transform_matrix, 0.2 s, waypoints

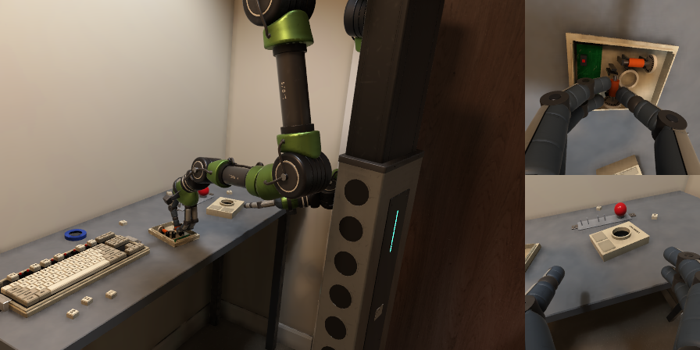R 289 -59 895, 94 -4 -34, -5 -100 -1, 111, tips 0 -65 145, 12 64 147, -12 64 147. L 408 188 841, 20 -1 -98, 98 -1 20, 8, tips 0 12 146, 12 -10 146, -12 -16 146. Base. Camera -537 1038 1417, 58 -76 -30, -78 -62 8
right matrix: 0.338 -0.049 0.940 0.289 -0.024 -0.999 -0.044 -0.059 0.941 -0.008 -0.339 0.895; gripper: 0.111; thumb: 0.000 -0.065 0.145; index: 0.012 0.064 0.147; middle: -0.012 0.064 0.147
left matrix: 0.011 0.980 0.201 0.408 1.000 -0.010 -0.010 0.188 -0.007 0.201 -0.980 0.841; gripper: 0.008; thumb: 0.000 0.012 0.146; index: 0.012 -0.010 0.146; middle: -0.012 -0.016 0.146
base: 0.000 0.000 0.000

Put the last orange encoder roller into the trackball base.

right matrix: 0.338 -0.049 0.940 0.289 -0.026 -0.999 -0.043 -0.059 0.941 -0.010 -0.339 0.895; gripper: 0.112
left matrix: 0.011 0.979 0.201 0.407 1.000 -0.010 -0.009 0.189 -0.007 0.201 -0.979 0.834; gripper: 0.000; thumb: 0.000 0.004 0.143; index: 0.012 -0.004 0.144; middle: -0.012 -0.010 0.145
